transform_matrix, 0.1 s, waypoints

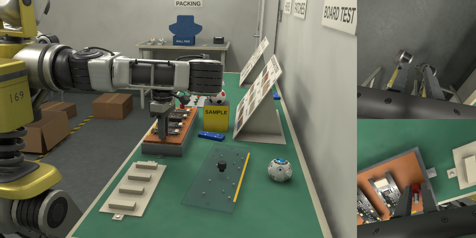R 289 -327 868, 0 0 -100, -100 0 0, 18. L 326 130 939, 0 0 -100, 32 -95 0, 30. Base. Camera -682 -717 1291, 89 31 -33, 33 -94 0
right matrix: -0.001 -1.000 -0.004 0.289 -1.000 0.001 0.004 -0.327 -0.004 0.004 -1.000 0.868; gripper: 0.018
left matrix: 0.948 0.317 0.001 0.326 0.317 -0.948 -0.002 0.130 0.000 0.002 -1.000 0.939; gripper: 0.030
base: 0.000 0.000 0.000

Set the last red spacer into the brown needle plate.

right matrix: -0.002 -1.000 0.001 0.289 -1.000 0.002 -0.004 -0.327 0.004 -0.001 -1.000 0.865; gripper: 0.013
left matrix: 0.948 0.319 0.001 0.326 0.319 -0.948 -0.002 0.130 0.000 0.002 -1.000 0.939
